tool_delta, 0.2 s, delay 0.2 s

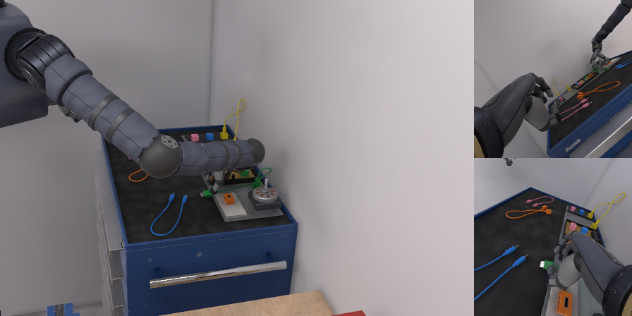R -36 808 1419, -37 93 1, -24 -11 97, 17, tips 17 25 107, 17 70 108, 6 43 75, -10 41 66, -21 39 60. L -432 718 1679, 74 67 -3, -67 74 4, 8, tips 17 -30 106, 18 -64 108, 6 -43 74, -10 -40 66, -21 -39 60. Base. Camera 841, 3 45 89, 100 -6 0

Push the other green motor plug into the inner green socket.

R499500503500500500500t500500500i500500500m500500500r500500500l500500500 L500500500500500500501t500500500i500500500m500500500r500500500l500500500 B500500500
